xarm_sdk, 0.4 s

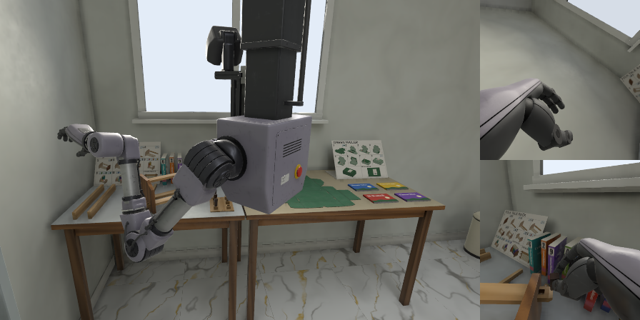R 745 -387 974, 43 38 -82, 83 -52 20, 0, tips 14 37 124, 21 58 125, 5 45 63, -12 42 56, -28 39 51. L 577 315 1223, 79 11 -61, -62 12 -78, 42, tips 15 -18 124, 23 -75 126, 5 -75 125, -13 -76 122, -34 -76 110. Base. Camera -391 680 1438, 56 -78 -28, -81 -59 2
right.set_servo_cartesian([745.5, -386.9, 973.9, 166.3, -32.7, 65.2])
right.set_gripper_position(0)
right.move_thumb(14.2, 37.4, 123.7)
right.move_index(21.4, 57.6, 125.0)
right.move_middle(5.0, 44.7, 63.0)
right.move_ring(-11.7, 42.0, 56.0)
right.move_little(-27.6, 39.3, 51.0)
left.set_servo_cartesian([577.4, 315.5, 1222.7, -128.0, 9.2, -89.0])
left.set_gripper_position(373)
left.move_thumb(15.0, -18.1, 124.4)
left.move_index(23.0, -75.2, 125.7)
left.move_middle(5.0, -75.2, 125.2)
left.move_ring(-13.3, -75.6, 121.7)
left.move_little(-34.1, -76.1, 109.8)
base.move(0.0, 0.0, 0.0)

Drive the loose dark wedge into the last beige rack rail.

right.set_servo_cartesian([748.0, -374.9, 970.0, 164.7, -34.0, 63.5])
right.move_thumb(18.5, 52.5, 118.6)
right.move_index(20.4, 43.2, 118.7)
right.move_middle(5.0, 44.7, 62.9)
right.move_ring(-11.6, 42.1, 56.0)
right.move_little(-27.3, 39.4, 50.9)
left.set_servo_cartesian([577.4, 315.5, 1222.8, -128.0, 9.2, -89.0])
left.set_gripper_position(372)
left.move_thumb(15.0, -18.2, 124.4)
left.move_index(22.8, -74.6, 125.9)
left.move_middle(5.0, -75.0, 125.3)
left.move_ring(-13.4, -75.0, 121.7)
left.move_little(-34.0, -76.3, 109.8)
